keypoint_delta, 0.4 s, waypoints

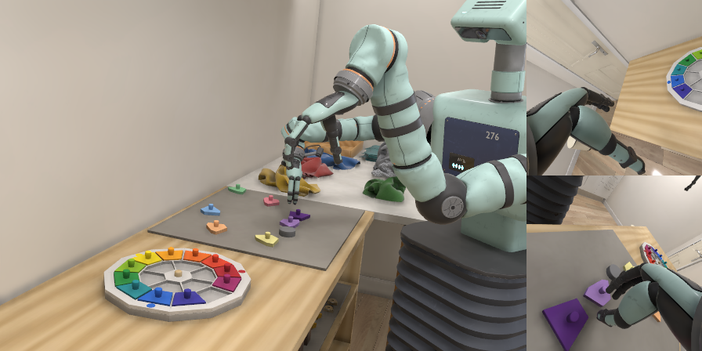R 118 428 1474, -1 100 0, -11 0 -99, 26, tips 12 20 105, 20 58 106, 5 59 105. L 95 177 839, 0 100 0, 87 0 50, 81, tips 13 10 103, 18 -89 104, 3 -89 105. Base. Camera 504, 2 24 97, 100 -8 0

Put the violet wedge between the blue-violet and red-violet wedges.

R521525528496500506511500497t500500500m500500500 L500500500 B500500500
